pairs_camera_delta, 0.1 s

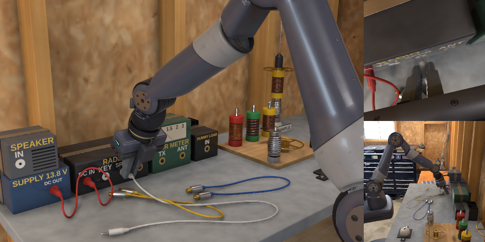R -122 117 939, -30 76 58, 78 -15 61, 11. Camera 1256, 0 -97 -26

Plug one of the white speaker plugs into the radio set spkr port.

position x=-8 y=-2 z=+8 rotation rx=+0.2 ry=-0.1 rz=+0.1 grip=-11
